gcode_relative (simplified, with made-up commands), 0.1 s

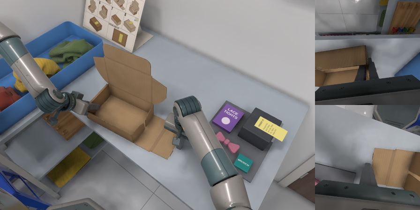R 600 -280 12, 0 4 -100, -4 100 4, 0. L 558 130 32, 58 2 -82, -4 100 0, 9. Base. Camera 230 -439 828, 49 34 -81, 54 -84 -3

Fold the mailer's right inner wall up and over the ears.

T2 G91 G1 X0.0 Y0.0 Z0.0 A0.0 B0.0 C0.0 S0.0
